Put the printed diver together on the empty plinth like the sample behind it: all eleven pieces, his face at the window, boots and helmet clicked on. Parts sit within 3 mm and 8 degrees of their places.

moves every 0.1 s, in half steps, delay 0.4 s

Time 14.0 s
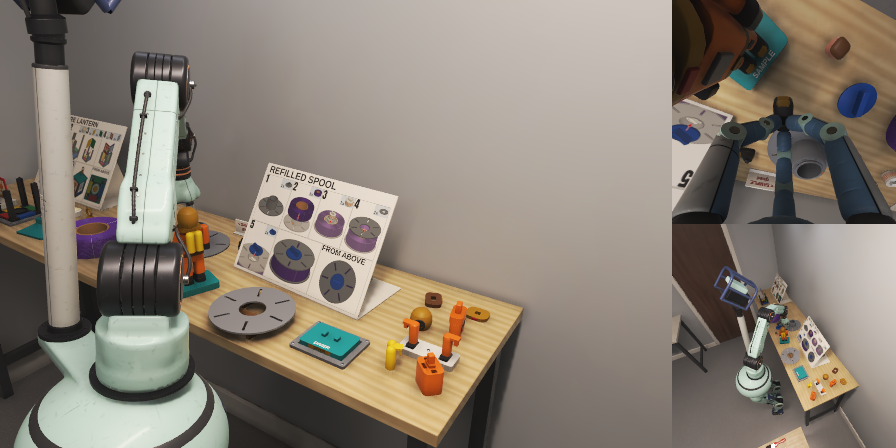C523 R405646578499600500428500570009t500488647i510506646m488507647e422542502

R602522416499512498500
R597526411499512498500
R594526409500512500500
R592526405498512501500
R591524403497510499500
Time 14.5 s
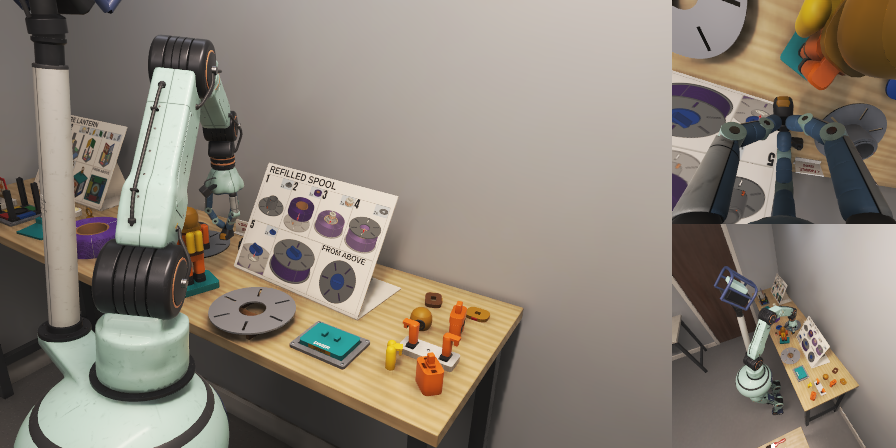C523 R435643565499600500436499577009t500488647i510506646m488507647e436533490

R589522402499510498500i494497497m508494495
R585520400500512500500
R581518395500510500500
R579518391499510498500
R576516390497510499500
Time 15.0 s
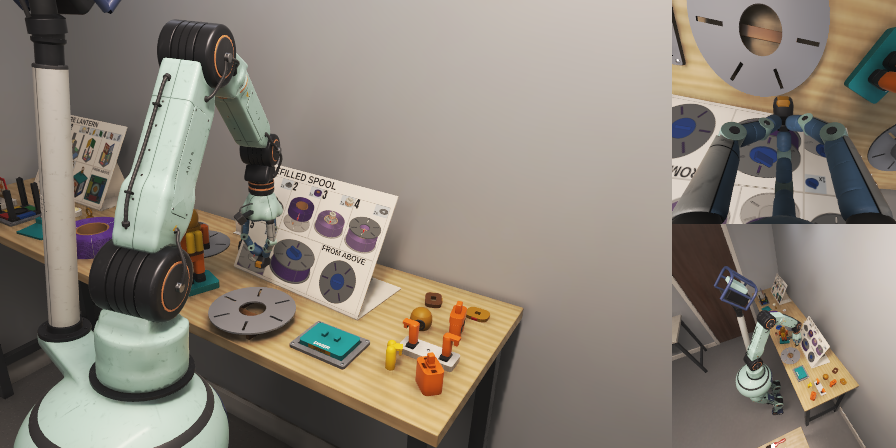C523 R461650539498600500444499583009t500488647i510506646m488507647e445527477

R573514392497508499500
R566514402499506498500
R555518416499506498500
R536526445
R520530473
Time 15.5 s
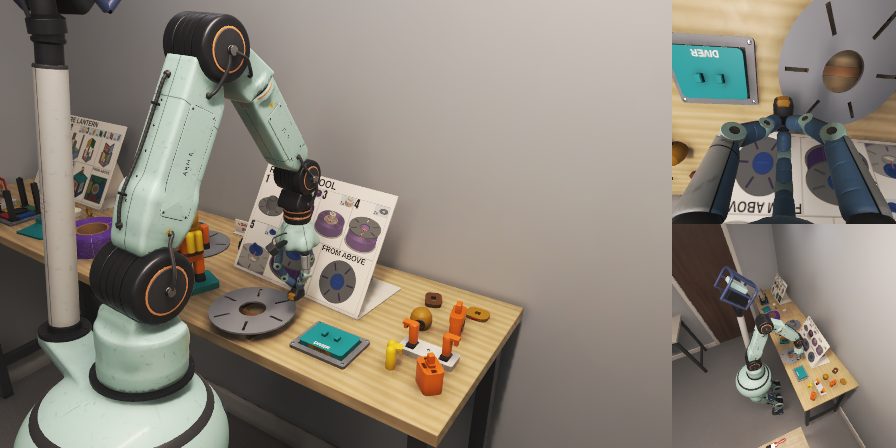C523 R482655511497600501453498588009t500488647i510506646m488507647e451524466

R509522491
hold
R500502500
hold
hold
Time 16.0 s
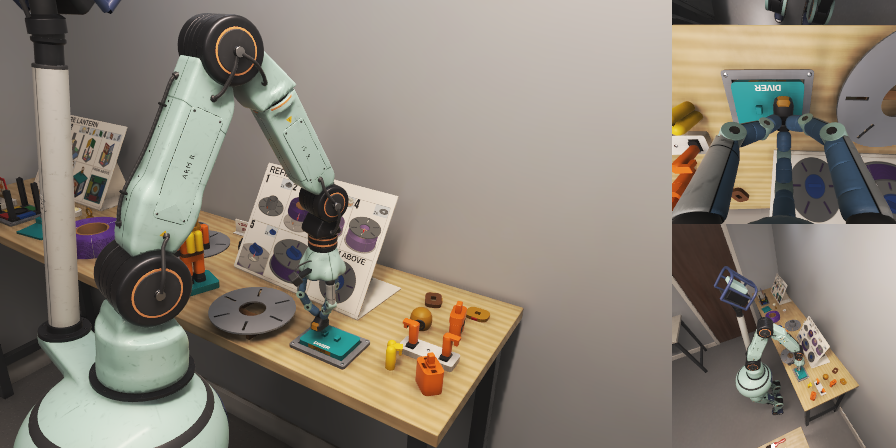C523 R493661495498600501456498590009t500488647i510506646m488507647e457526464

Rt500507497i495497498m509493495
hold
R501504502498500501500
R504508503
R505510502
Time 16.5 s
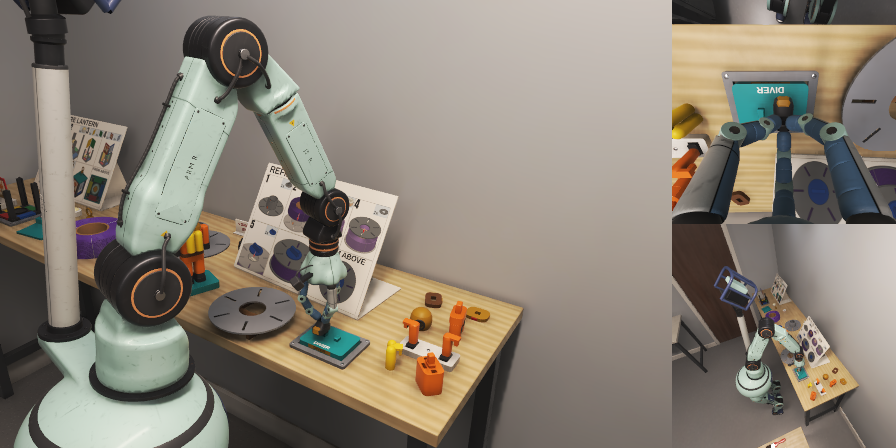C523 R493661495498600501456498590009t500488647i510506646m488507647e457526465

R504510500
R502510499
R500510500
R500512500
R500510500
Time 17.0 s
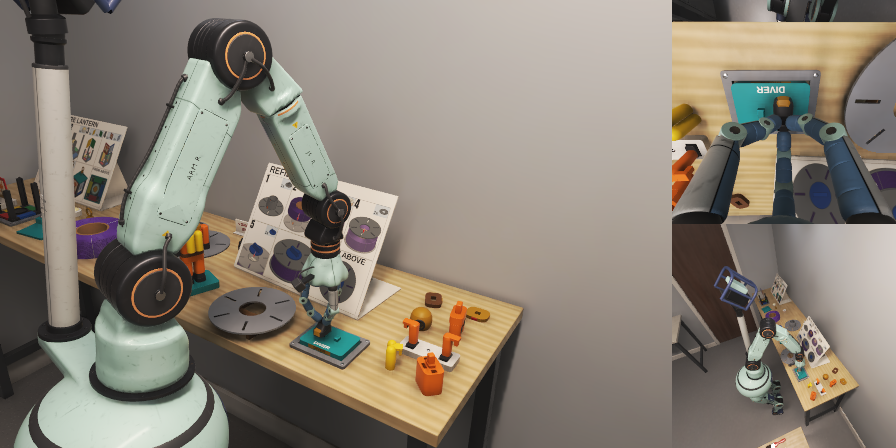C523 R494663495498600500456499590009t500488647i510506646m488507647e459527466

R500506500
R500500500
hold
hold
hold
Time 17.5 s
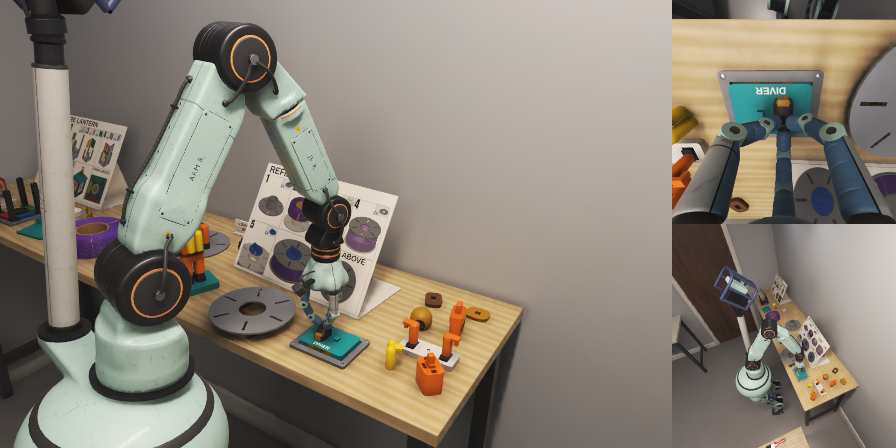C523 R494665495498600500456499590009t500488647i510505646m488507647e460528467

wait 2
R500506500
R500512500
R498518501
R499522503i493497497m509496496
R501526502499500503500
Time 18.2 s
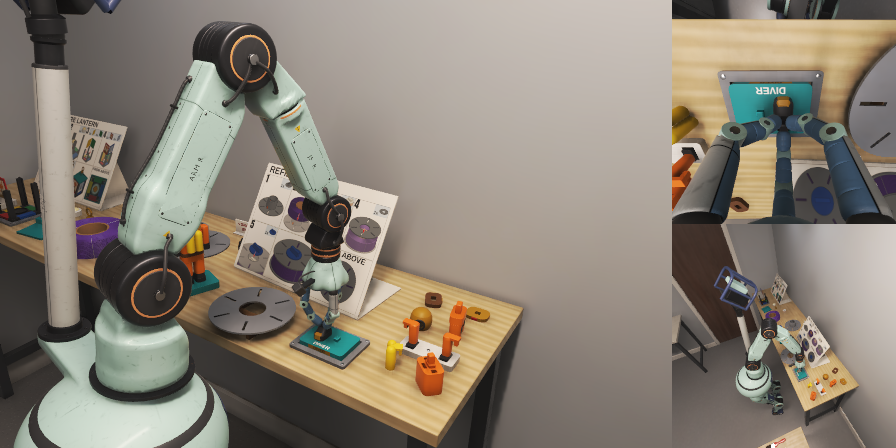C523 R494665495498600500456499590009t500488647i510505646m488507647e460528467

R500526500
R498528501
R499528503
R499522503
R499514503
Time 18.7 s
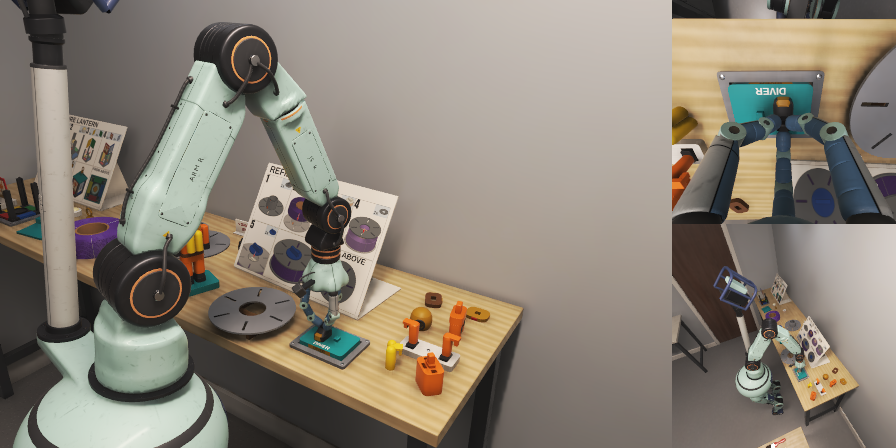C523 R494666495498600500456499590009t500488647i510505645m487507647e461528467

R499506503
R498500501
hold
R500500500
hold
hold
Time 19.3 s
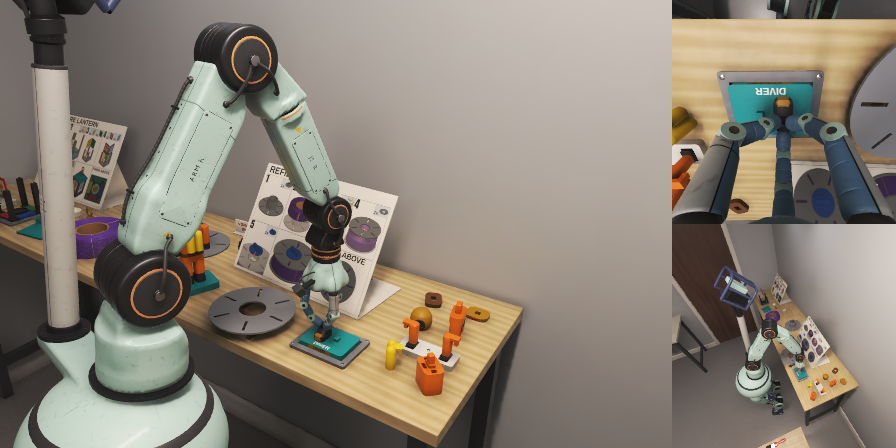C523 R494665495498600500456499590009t500488647i510506646m487507647e460528467

Rt500503499i497498499m505497498
Rt500499500i500499500m500499500
Rt500498500i502501500m498501500
Rt500496500i504502500m496502500
Rt500490499i509506499m491506499
Rt500486499i513508500m489507499
Ri510506500m492505499
Rt500494500
Rm499501500
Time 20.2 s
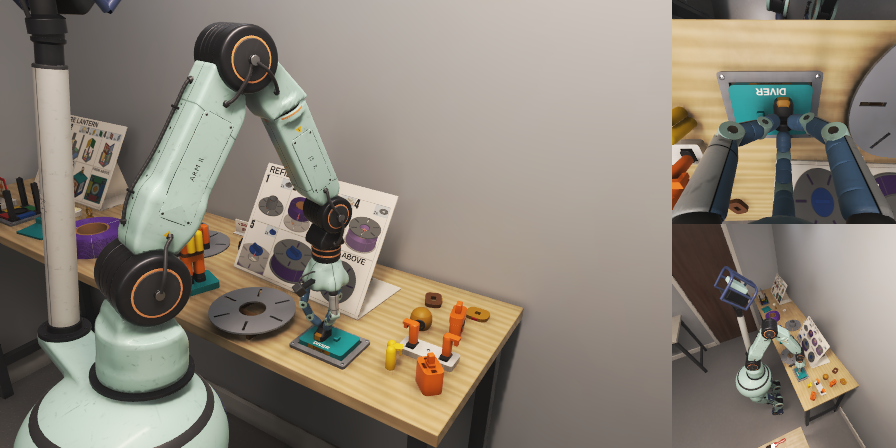C523 R494665495497600500456499590018t500483647i513508646m484509647e460528467

hold
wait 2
R497488504
R494470510
R479460530501502497500
R461460558502504495500
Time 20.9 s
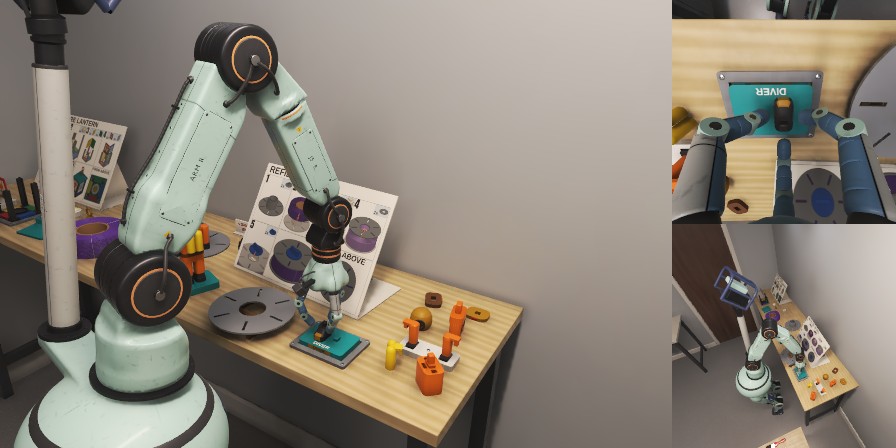C523 R494665495497600500456499590039t500472646i523514646m476514647e460528467

R444462582505506493500
R435464595510506493500
R430462600512506492500
R429462602514508491500
R426462604514510493500
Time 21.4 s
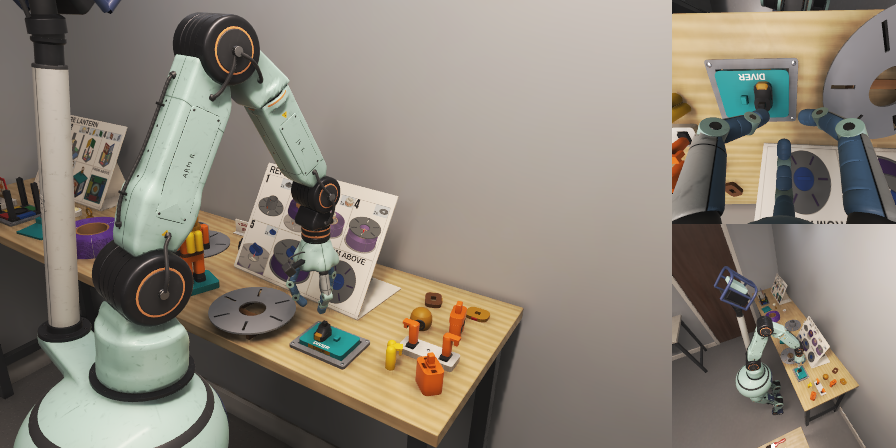C523 R486656507501600502458499591039t500472646i523514646m476514647e451524466

R427464602515510495500
R424464601514508498500
R419466599513508500500
R412468595512510503500
R408470586509510505500
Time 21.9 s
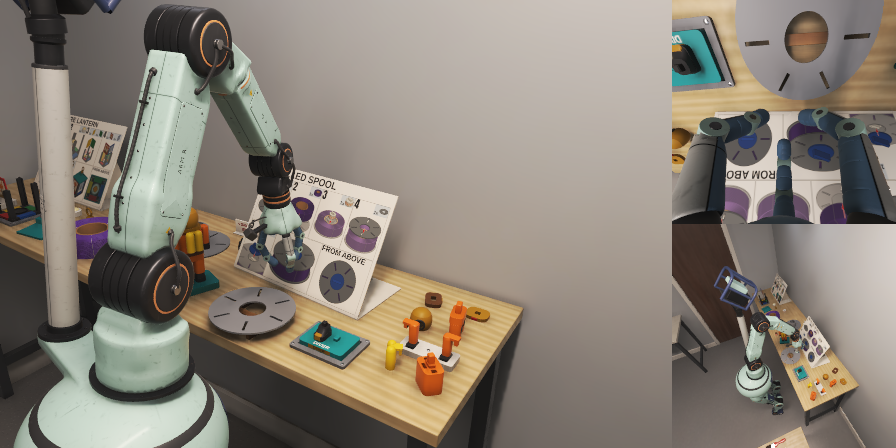C523 R467645534510599513465492593039t500472646i523514646m476514647e441522468

R405472585506510508500
R405472585503510510500
R419474594498510510500
R445474608495508509500
R471476620493508508500
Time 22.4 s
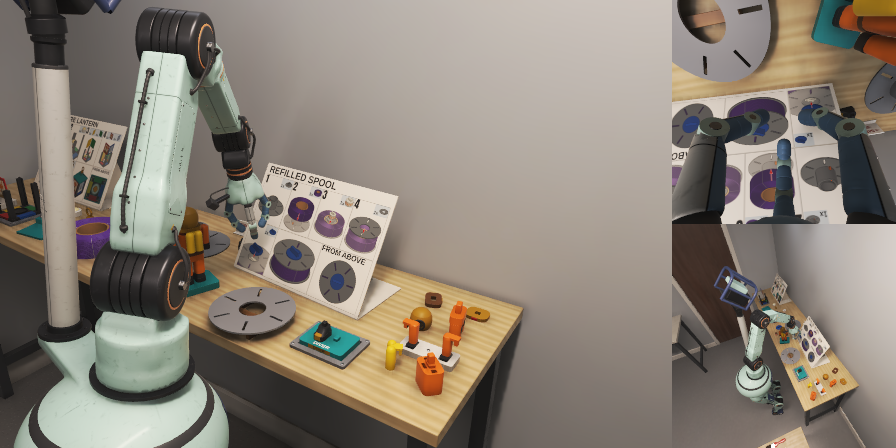C523 R443637559509598520474483595039t500472646i523514646m476514647e435525476

R492480628489510510500
R506504624488510508500
R511538616487508506500
R511574592488506503500
R509600560490506503500
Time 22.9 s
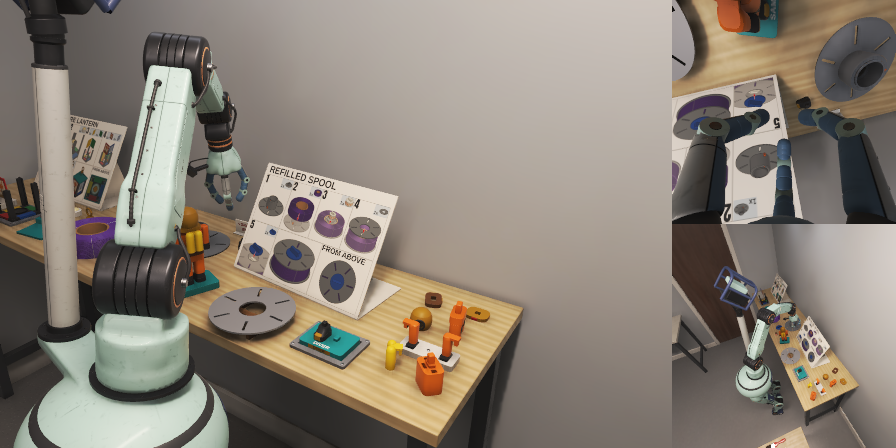C523 R429630588503599512484488598039t500472646i523514646m476514647e431539499

R507604532492506502500
R505592515496506500500
R503566505
R501536502
R500516500500500500500
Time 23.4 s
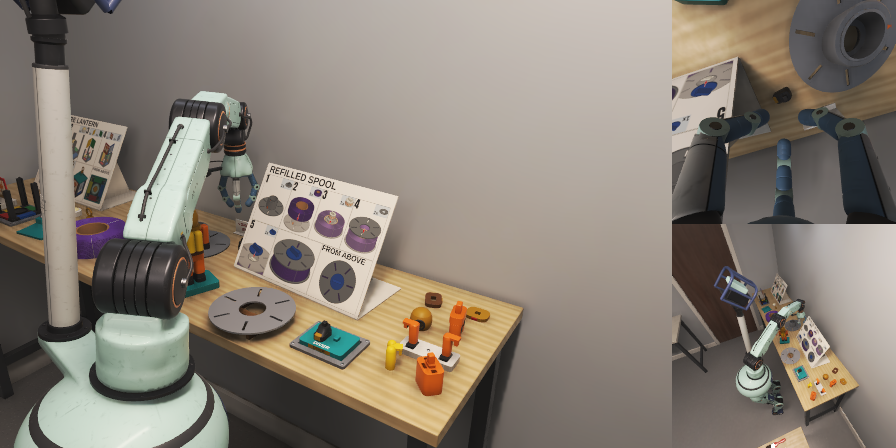C523 R431649609500600500491500600039t500472646i523514646m476514647e430573523

hold
R501502502
hold
hold
hold
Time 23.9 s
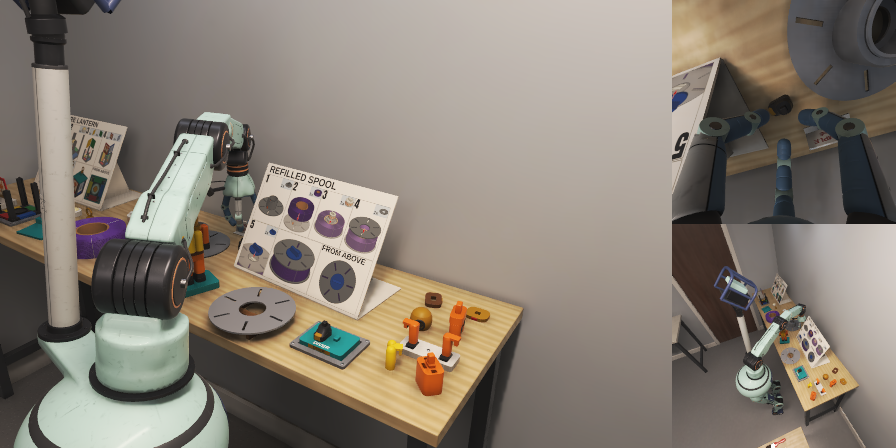C523 R431659610500600499492501600039t500472646i523514646m476514647e430579525

R502516499t500505500i496498500m504497500
R502534499
R500544500i496498500m504497500
R501542502502500499500t500505500i496497500m504498500
R500534500i496497500m504498500
R500526500t500505500m504498500
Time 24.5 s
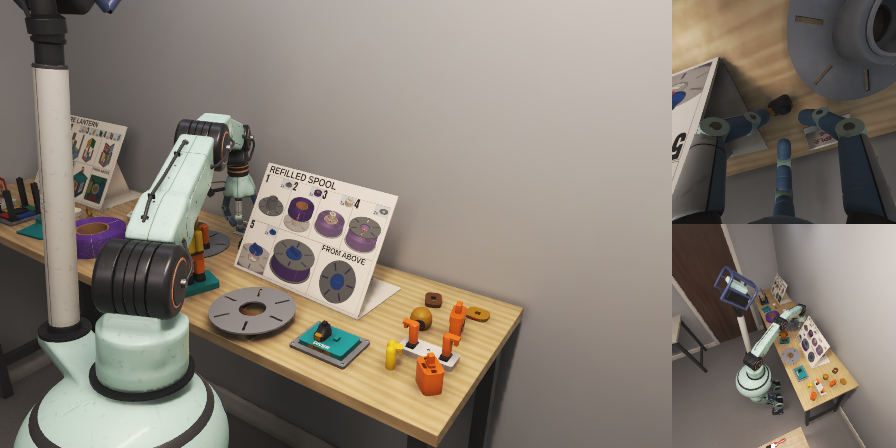C523 R432661610500600500492500600035t500475646i522513646m478513647e430580526

R500514500t500505500i496498500m504498500
Rt500505500i496498500m504498500
Rt500505500i496498500m505498500
Rt500501500i496497500m505497500
Rt500501499i499499499m502499499
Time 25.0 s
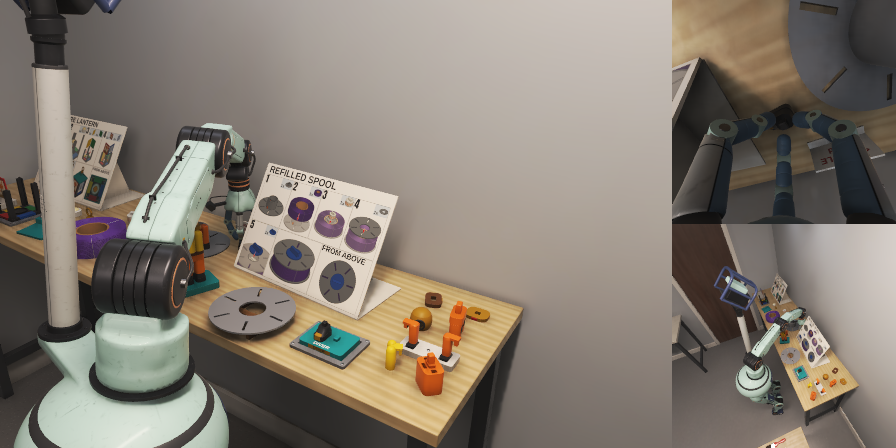C523 R432670610500600500492500600022t500482646i517510646m483509647e430583527

Rt500505498i494496497m506496496
Rt500507497i493496496m508495495
Rt500506498
Rm507496497
hold
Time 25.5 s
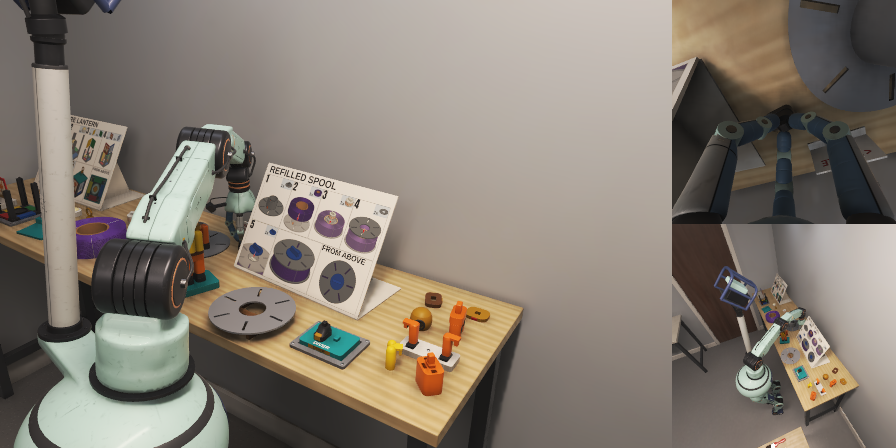C523 R432670610500600500492500600013t500486646i513507646m487507647e430583527

R500498500
R497482495500504500500
R492458488503506501500
R484436470506512499500
R477424447509520500500
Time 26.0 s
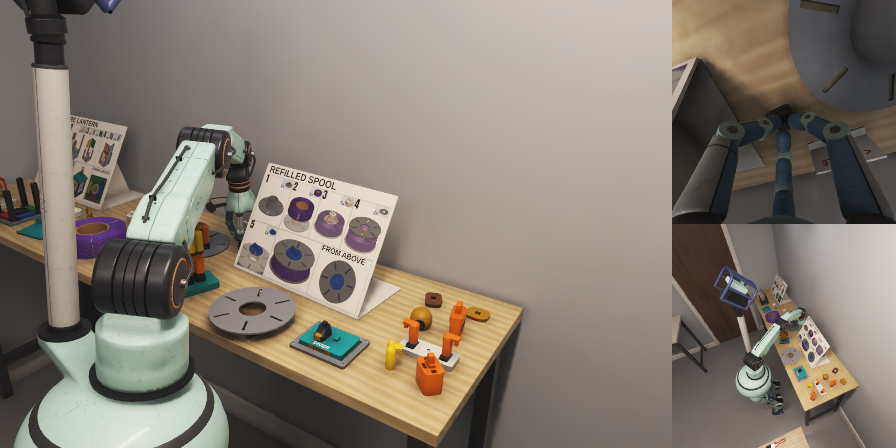C523 R432670610500600500492500600011t500487646i513507646m488506646e430583526

R485420423515528499500
R504426403520534499500
R532442390522538500500
R555462387521540499500
R571476389520544499500
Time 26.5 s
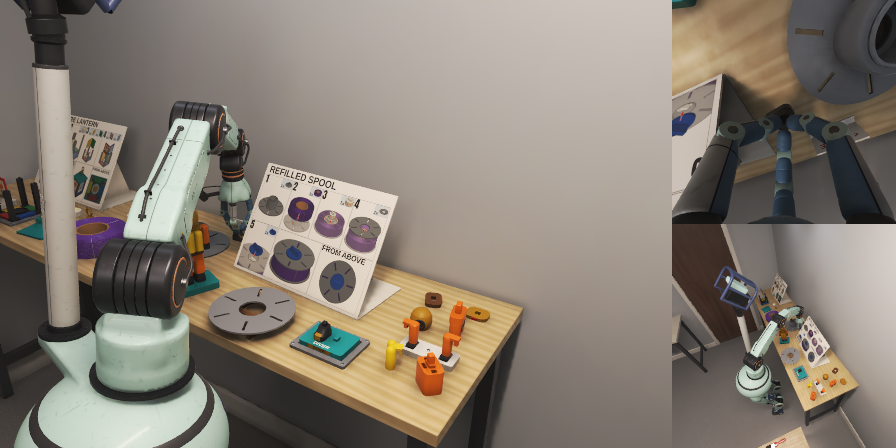C523 R428656602501600506505494600009t500488646i511506645m490506646e430557514

R578486390518546500500
R579494391514546502500i496498498m504496497
R580498393510548502500
R580502393506548504500
R577506392503548505500
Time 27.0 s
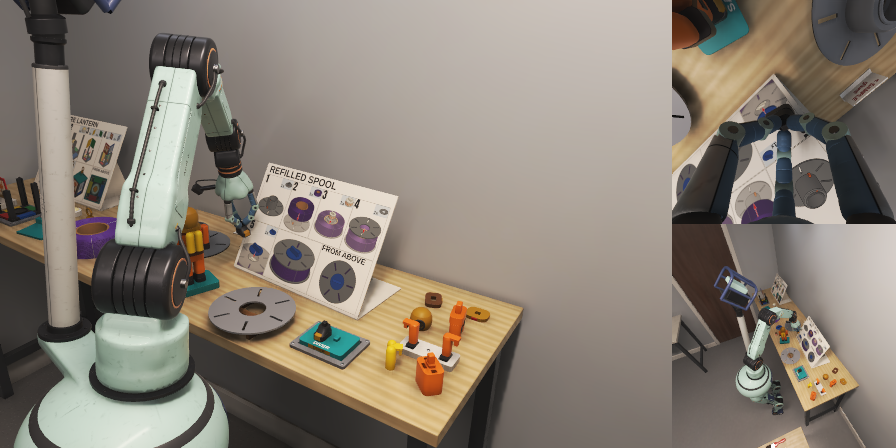C523 R441643573508596526541473587009t500488646i511506645m490506646e435529485

R577508392497548508500
R577510392494548510500
R576514395489548514500
R576516395485546516500
R577518392484544517500
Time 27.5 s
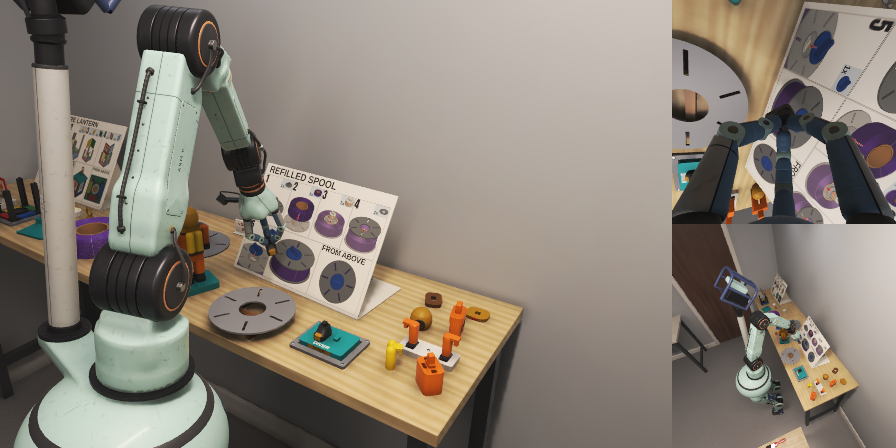C523 R463643544517594529575469558009t500488646i511506645m489506645e439521466

R577520392484542519500
R575524393484540519500
R574528396484538519500
R565538409487530515500
R552546428489522510500
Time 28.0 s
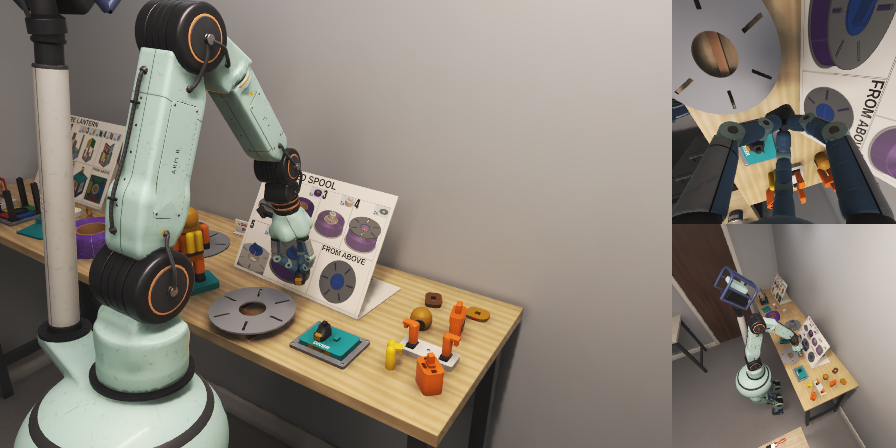C523 R483647515512598513596485523009t500488646i511506645m489506645e444520460

R532548456492514506500
R514544482496508502500
R505530496t500505498i497498499m504496498
hold
R500502500
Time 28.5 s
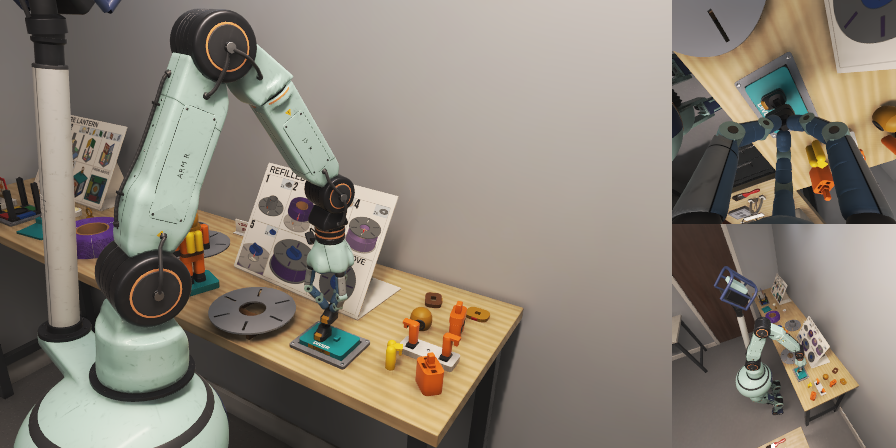C523 R499657491500600501600500495009t500488646i511506645m489506645e457525462

hold
hold
R499502503499500498500
R498504505500500496500
R498508505499500494500
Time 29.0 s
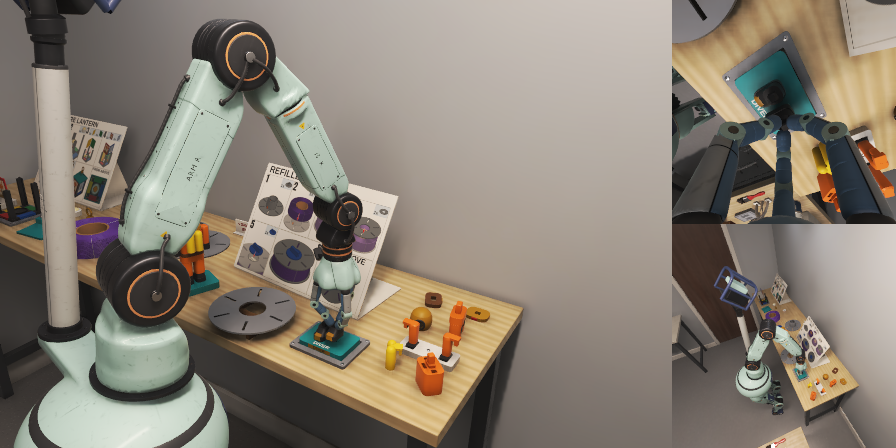C523 R500662490500600500600500493009t500488646i511506646m489506646e460527464

R499510503
R501510502501498497500
R500508500
R500510500t500506497
R500510500
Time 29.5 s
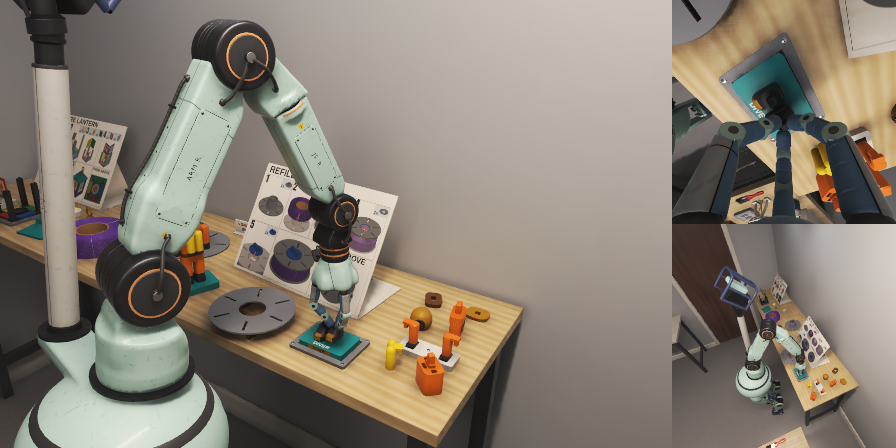C523 R500663491503600499600497493009t500488646i511506646m489506646e460527465

R500508500
R500500500
hold
hold
hold
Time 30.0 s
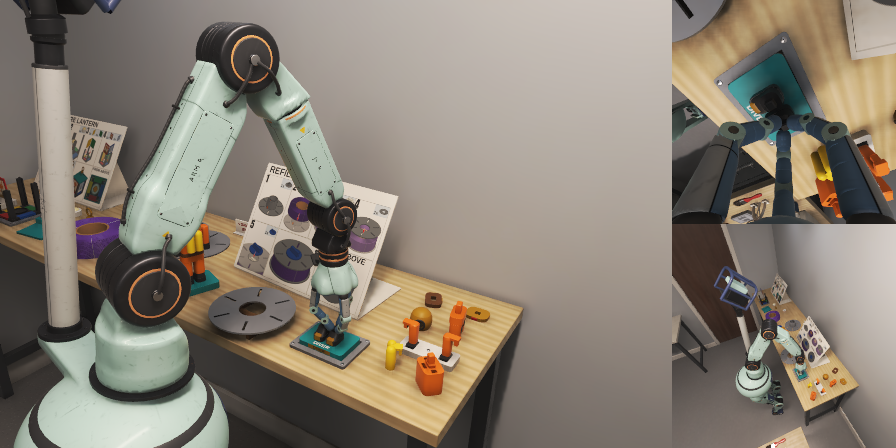C523 R500665491504600500600496494008t500488646i511506646m489506646e461528466

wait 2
R500506500
R500512500i498497499
R500518500
R500522500
R500526500t500504498i495497498m505498498
R500528500
R500528500
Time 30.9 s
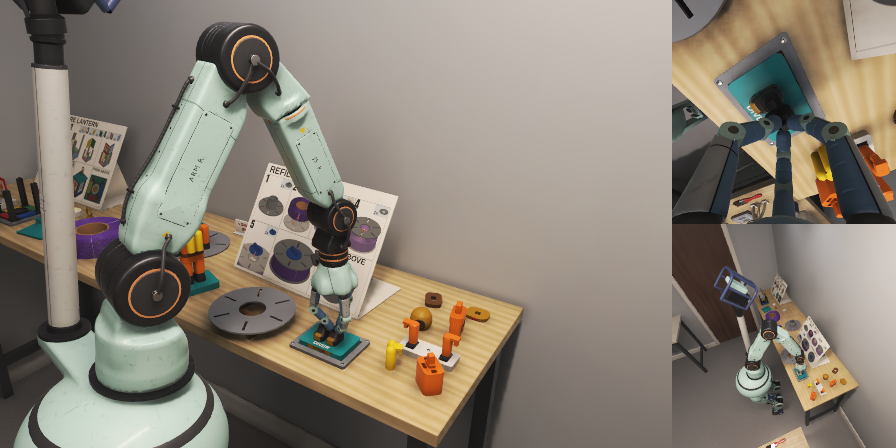C523 R500665491504600500600496494008t500488646i511506645m489506645e462528466

hold
R500522500
R500514500
R500506500
R500500500
R498500501
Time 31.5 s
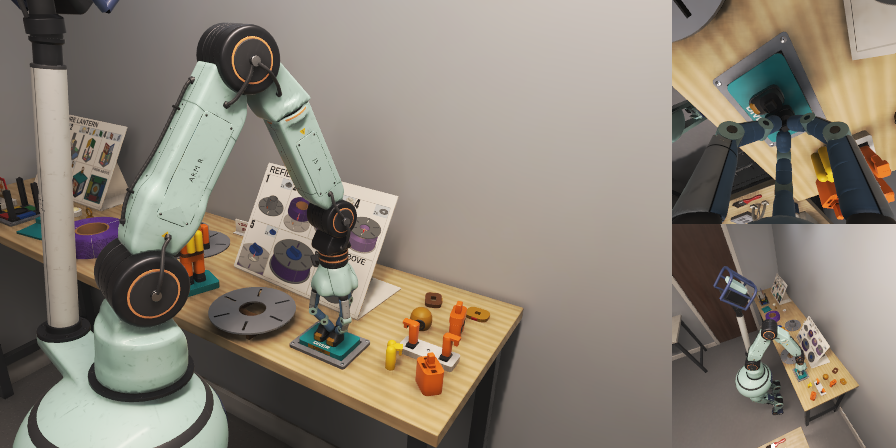C523 R500666491504600500600496494009t500488645i511506645m489506644e462528466

hold
hold
R500500500t500503499i496498498m504497498
Rt500501500i499499500m501499500
Rt500499500i501501500m499501500
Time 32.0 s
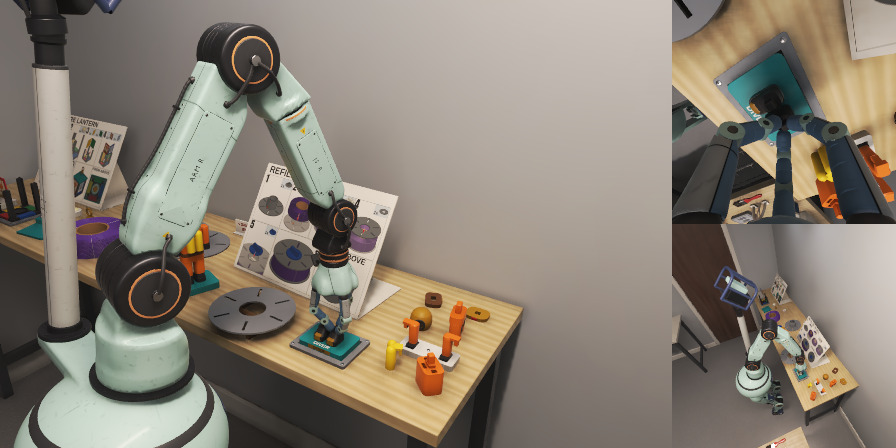C523 R500666491504600500600496494008t500488645i511506645m489506645e461528466

Rt500497500i503502500m497502500
Rt500495500i505503500m495503500
Rt500483500i516509500m484509500
Rt500478501i519510501m482510501
Rm485509501
Rt500483502
Rt500494500m496502500
Rt500499500
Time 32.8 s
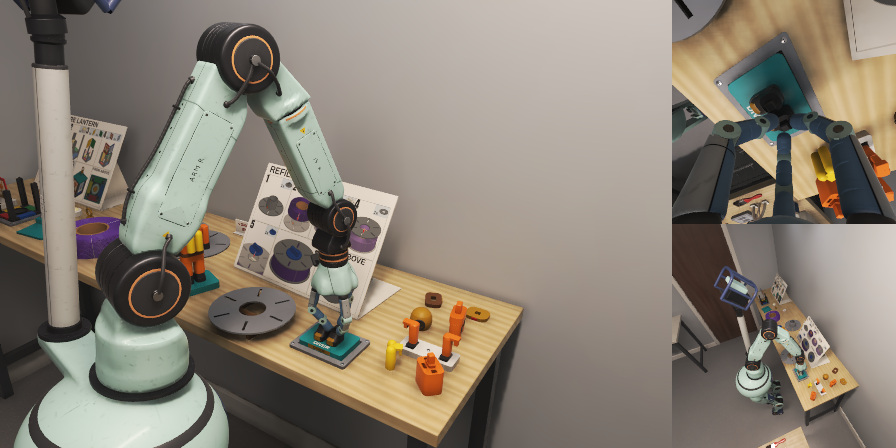C523 R500666491504600500600496494028t500480645i519512646m480511646e462528466

hold
hold
hold
R500496500
R503478501499498498500
R510460502501490497500
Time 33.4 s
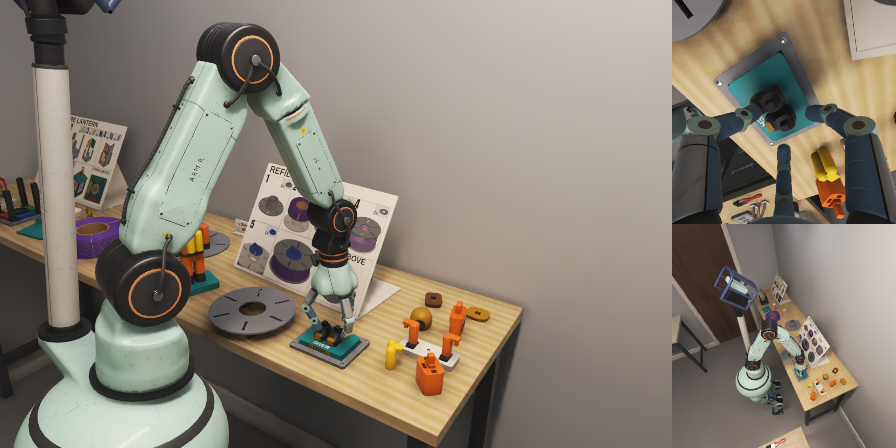C523 R500666491504600500600496494058t500463647i532518646m468518646e462528466

R538456506505474493500
R568462512509456487500
R587470516510440480500
R593478518510432475500
R593484518507428472500
R592488516502428472500
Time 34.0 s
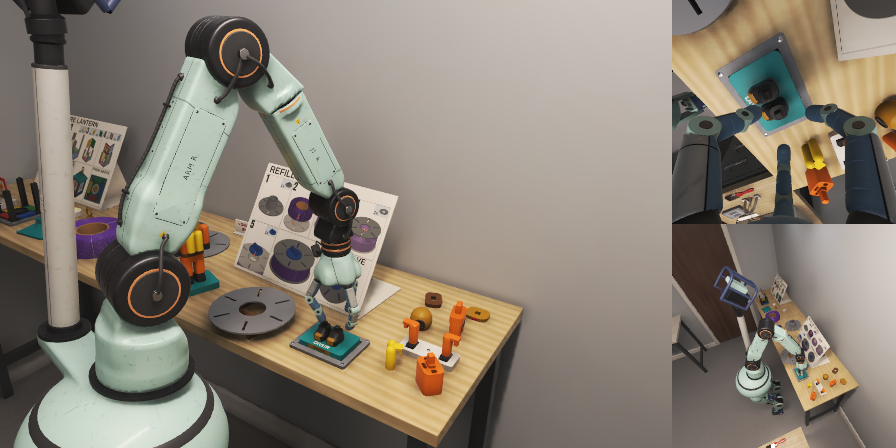C523 R506658492508600504599492508058t500463647i532518646m468518646e458525461

R590490517496428473500
R591490519492426475500
R594490520490424478500
R598492520487426482500
R603498520486430485500
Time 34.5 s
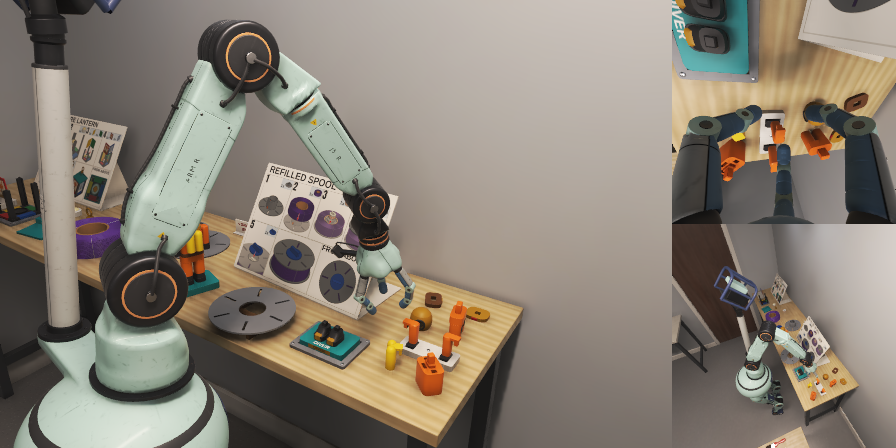C523 R531652497523595520571470563058t500463647i532518646m468518646e466528461

R603504520487434486500
R584518518490448489500
R556528511494466492500
R529526506497482493500
R508516503
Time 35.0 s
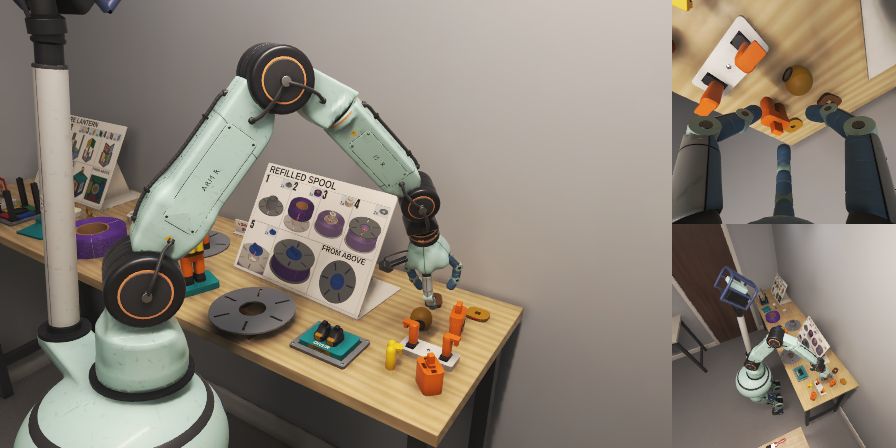C523 R558651503523594526510471595058t500463647i532518646m468518646e482540463

R498508501
R498504501
hold
hold
hold
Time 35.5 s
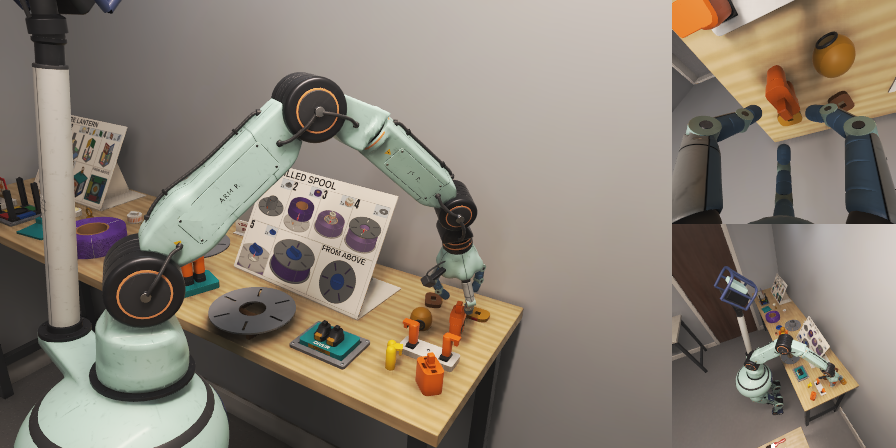C523 R569656505522594527487476596058t500463647i532518646m468518646e488547465

R497496499504526505500t500494500i505503500m495503500
R494492501506554508500
R493492503508564507500
R495492503508564507500
R494492501509564509500
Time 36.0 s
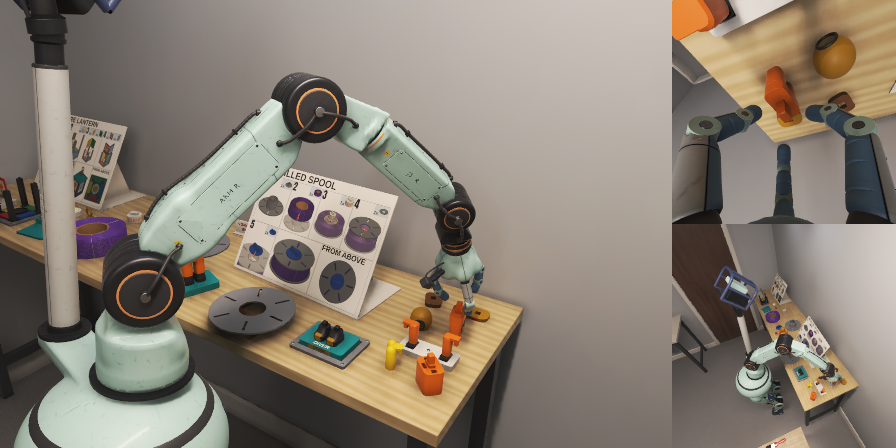C523 R568656505523594526495474596059t500462647i532518647m467519646e488546465

R492494502511566508500
R492498502512566506500
R492502502511562504500
R493506503506542504500
R494510501503520501500
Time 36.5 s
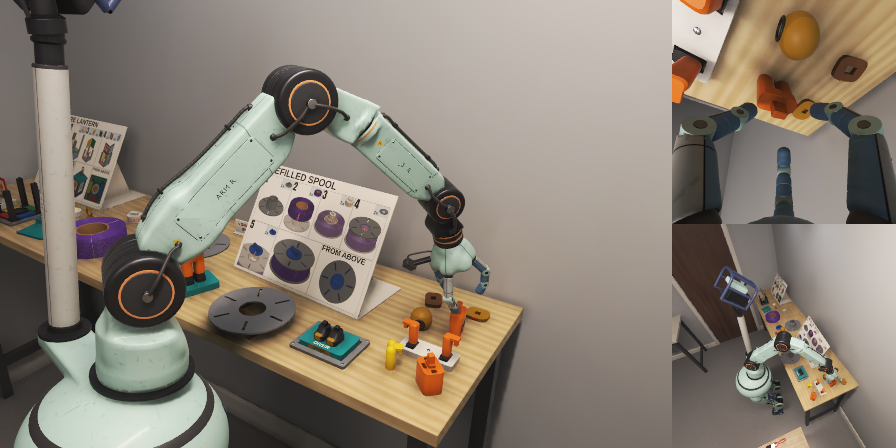C523 R567654505529594518552469580069t500457647i536521646m463521646e484543467

R497510499
R500504500500502500500
hold
hold
hold
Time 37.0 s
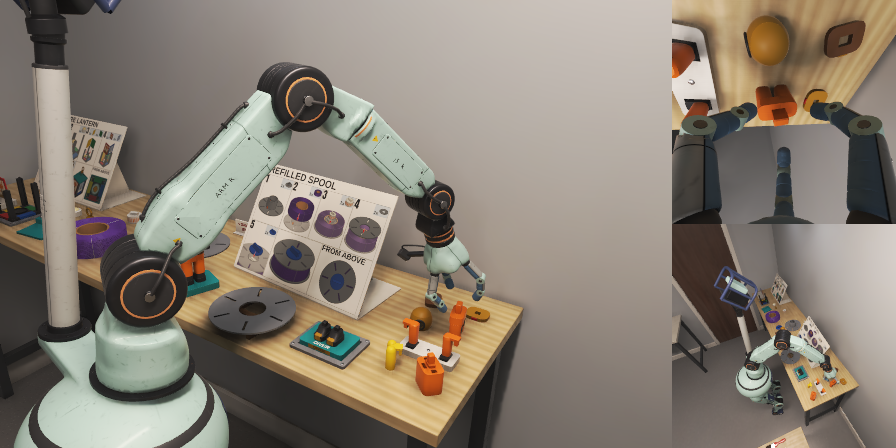C523 R565656505532594513575467558069t500457647i536521646m463521646e483543469

R502498499496472497500t500505500i496498500m504498500
R504494500491442495500
R508492498489432496500t500505500i496498500m504498500
R508494498489432496500t500503499i496498499m504498499
R509496500488430494500t500501500i499500500m501500500
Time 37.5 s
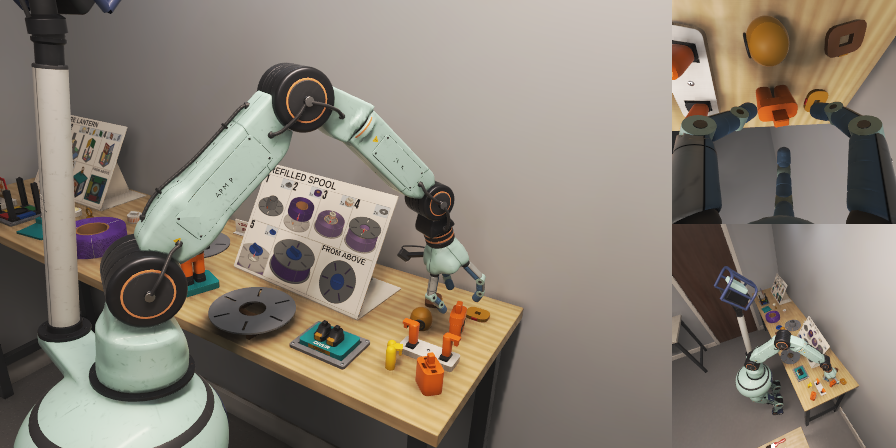C523 R565656506531594514570467564068t500458647i536521646m464521646e483543468

R509498500489430492500i499500500m501500500
R511502499491432491500
R511506499494440492500
R506510499497462495500
R502512499499486498500
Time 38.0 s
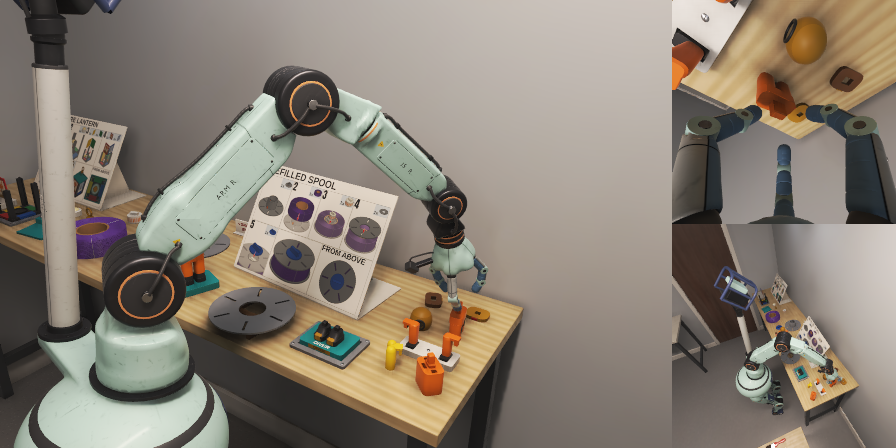C523 R567654506524594523515473595058t500463647i532519646m468519646e486545466

R498508501
hold
R500502500
hold
hold
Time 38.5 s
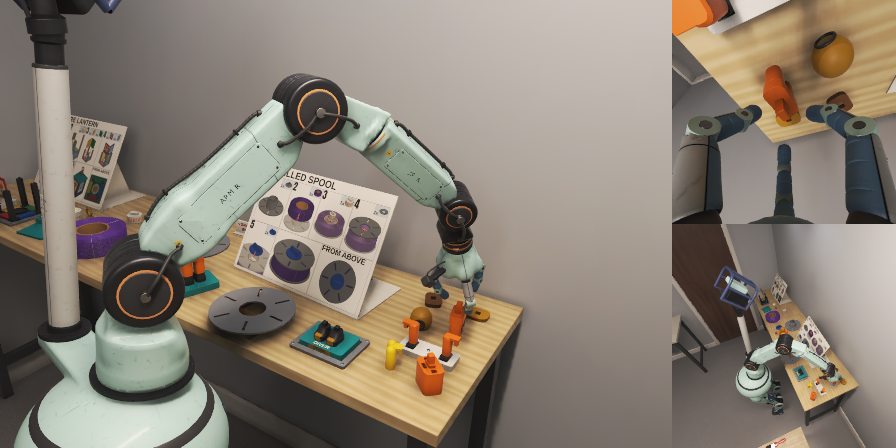C523 R568656506521594527486476596058t500463647i532519646m468519646e489547465

hold
R498496501504528503500t500495500i505503500m495502500
R494492501505554506500
R492490502506564508500
R494490501508566507500
R494492501510566506500
